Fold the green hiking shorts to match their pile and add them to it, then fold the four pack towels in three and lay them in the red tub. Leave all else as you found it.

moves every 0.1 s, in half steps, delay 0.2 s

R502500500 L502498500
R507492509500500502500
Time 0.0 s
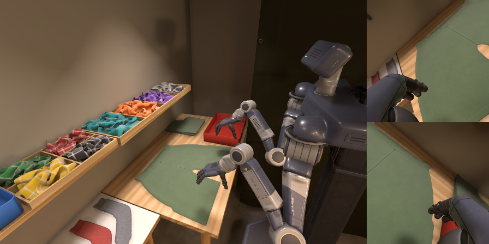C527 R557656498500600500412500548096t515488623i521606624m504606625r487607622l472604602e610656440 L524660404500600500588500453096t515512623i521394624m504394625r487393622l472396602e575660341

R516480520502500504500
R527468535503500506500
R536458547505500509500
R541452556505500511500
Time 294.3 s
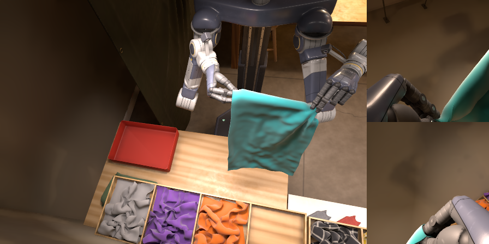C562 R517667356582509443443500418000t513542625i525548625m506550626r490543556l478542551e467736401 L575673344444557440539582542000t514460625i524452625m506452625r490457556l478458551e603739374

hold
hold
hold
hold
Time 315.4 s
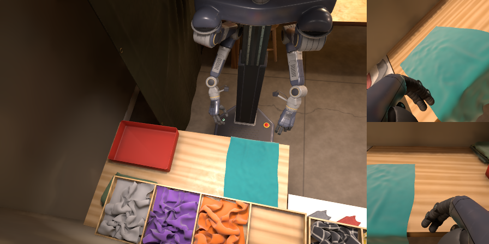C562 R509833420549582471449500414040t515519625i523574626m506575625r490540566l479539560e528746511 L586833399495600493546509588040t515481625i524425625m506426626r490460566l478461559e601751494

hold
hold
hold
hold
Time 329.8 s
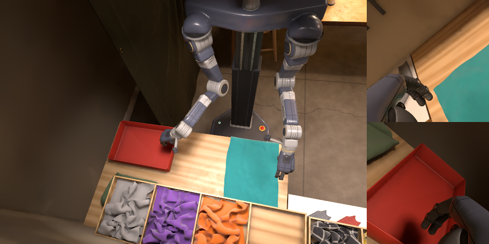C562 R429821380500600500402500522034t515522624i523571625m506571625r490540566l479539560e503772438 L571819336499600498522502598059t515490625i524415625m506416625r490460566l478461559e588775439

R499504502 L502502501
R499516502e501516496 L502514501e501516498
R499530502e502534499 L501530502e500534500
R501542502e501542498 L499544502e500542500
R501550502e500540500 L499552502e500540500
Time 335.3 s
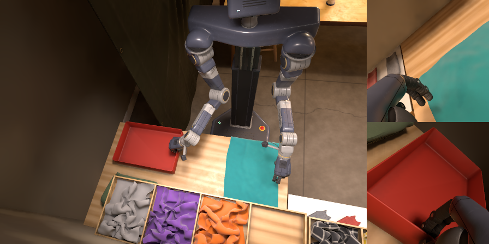C562 R438843376500600500402500522000t515541623i524553625m506552624r490543556l478542551e505792438 L571840336499600498522502598059t515490625i524415625m506416625r490460566l478461559e587796439

R552498480
R554498480
R554498480e524488488
R554498480
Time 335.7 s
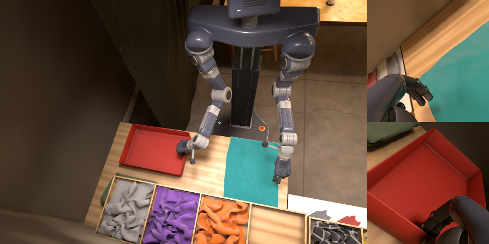C562 R450843370500600500402500522000t515541623i524553625m506552624r490543556l478542551e508791437 L571840336499600498522502598059t515490625i524415625m506416625r490460566l478461559e587796439

R554498480
R554498480
R554498480
R554498480
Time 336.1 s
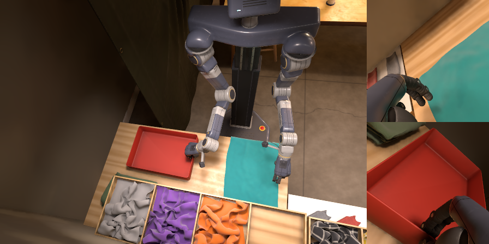C562 R462843365500600500402500522000t515541623i524553625m506552624r490543556l478542551e513789435 L571840336499600498522502598059t515490625i524415625m506416625r490460566l478461559e587796439

R553498482
R553498482
R553498482
R553498482
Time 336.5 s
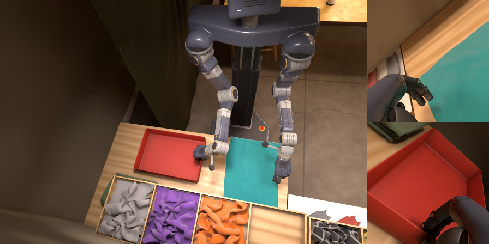C562 R474843361500600500402500522000t515541623i524553625m506552624r490543556l478542551e517786432 L571840336499600498522502598059t515490625i524415625m506416625r490460566l478461559e587796439

R553498482
R550498485
R545498488
R536498490e517482484
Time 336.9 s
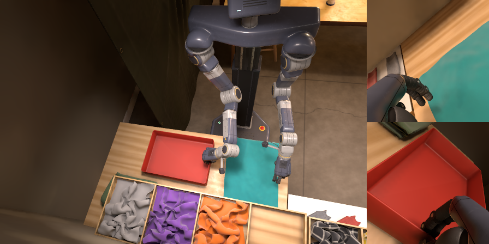C562 R486843356500600500402500522000t515541623i524553625m506552624r490543556l478542551e520783429 L571840336499600498522502598059t515490625i524415625m506416625r490460566l478461559e587796439

R525498493
R515498498
hold
hold
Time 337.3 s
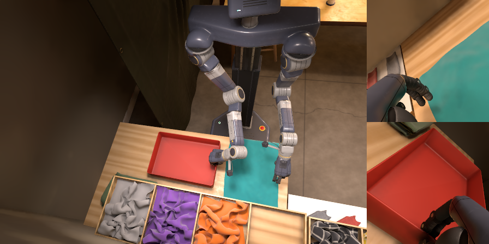C562 R494843354500600500402500522000t515541623i524553625m506552624r490543556l478542551e523780426 L571840336499600498522502598059t515490625i524415625m506416625r490460566l478461559e587796439

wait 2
Rt504530485i496485492m498485491
Rt501511496i499495498m499495497
R499496502t500499500i501501500m500501500
R499492502t500498500i501502500m500502500
R499478502t500497500i500503500m500503500
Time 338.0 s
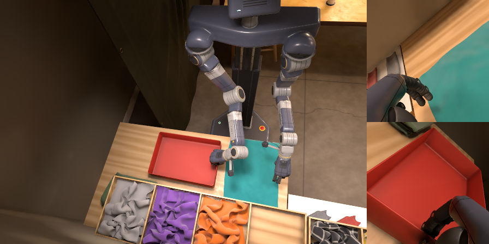C562 R494842354500600500402500522000t515539624i524554625m506554625r490543556l478542551e523780427 L571840336499600498522502598059t515490625i524415625m506416625r490460566l478461559e587796439

R499462502t500497500i500504500m500504500 L499500504
R502452501500496500500t500488500i500512500m500512500r500498504l501499504 L499502504
R504452501500492500500t500481500i500519500m500519500r500499504l500499503
R508468500500482500500t500475500i500524500m500524500r500498507l501498506 L499502502
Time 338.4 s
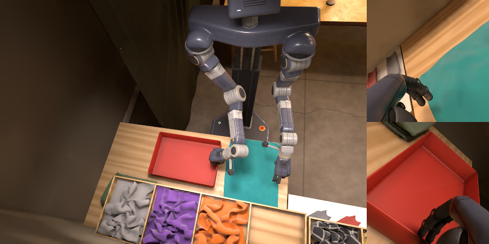C562 R494835354500600500402500520010t515534624i524560625m507560625r490542557l478541552e524780427 L571840336499600498522502598059t515490625i524415625m506416625r490460566l478461559e587796440

R511488499500472500500i500518500r500499504l500499503 L498504501
R513498498500468500500t500490500m500510500r500500503l500500503 L498504501
R515498498499468502500r500500502l500500502 L499504504
R518498497499468502500r500500502
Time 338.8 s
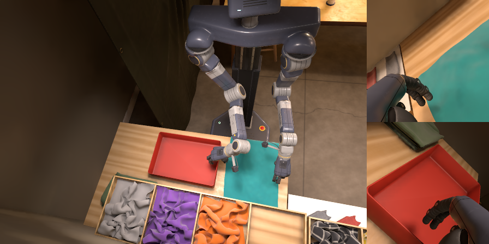C562 R497831353500600500400500502058t515510624i524584625m507583625r490541563l478540557e524782432 L571841336499600498522502598059t515490625i524415625m506416625r490460566l478461559e587796440

R518498495500468500500r500500502 L499502504
R521498493500468500500r500500502l501500501e498510520 L499504502
R520498495500468500500r500499501e496510522 L499504502
R520498495500468500500e490510520 L499502502
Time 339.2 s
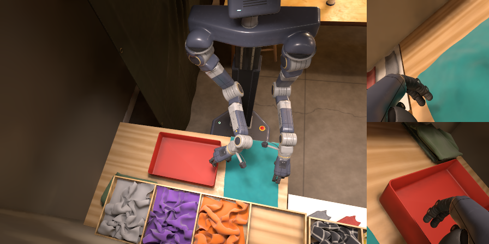C562 R501831352499600500403499477060t515509624i524584625m507584625r490541565l478539559e522785437 L571843337499600498522502598059t515490625i524415625m506416625r490460566l478461559e587797440

R520498495498468499500e488510519 L499502502
R516500496498468499500 L497504503
R516500496500468500500 L497504503
R514498496499468502500 L499504504
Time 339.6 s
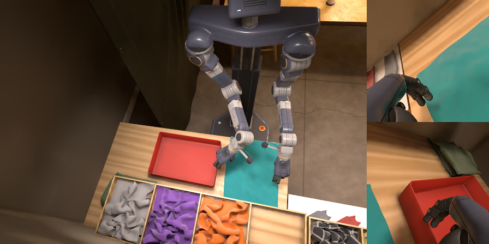C562 R506831350499600499411499454060t515509624i524584625m507584625r490540566l479539559e520787442 L571843337499600498522502598059t515490625i524415625m506416625r490460566l478461559e587796440

R511500497498468501500 L499502502
R509504498498468499500 L499502502
R506508500500468500500 L499504502
R506514500500468500500 L499504504
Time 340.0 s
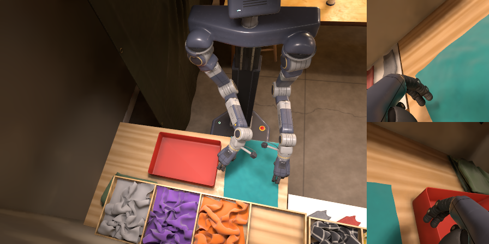C562 R508831349498600499426498433060t515509624i524584625m507584625r490540566l479539559e515790445 L571844337499600498522502598059t515490625i524415625m506416625r490460566l478461559e587796440

R507520498498468499500 L499504504
R505524497498468499500
R504526499500468500500 L499502502
R502530499500470500500 L499504502
